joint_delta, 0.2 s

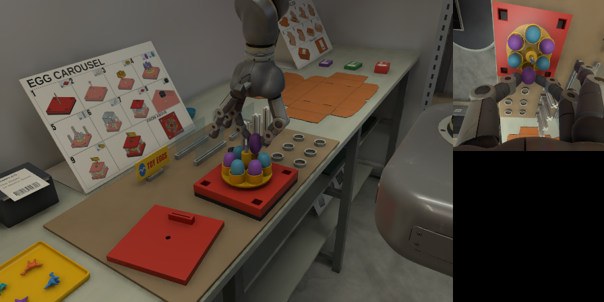R joints 33 29 17 122 -24 33 -19, 498 -141 932, 4 0 -100, 99 9 4, 23, tips 0 -24 176, 30 94 177, 0 22 178, -30 95 176. Torso joints 820. Base. Camera 87 510 1314, 53 -70 -48, -81 -59 -4

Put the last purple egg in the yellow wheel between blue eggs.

R488509492486491524503485t500507498i500500500m500490497r500500500
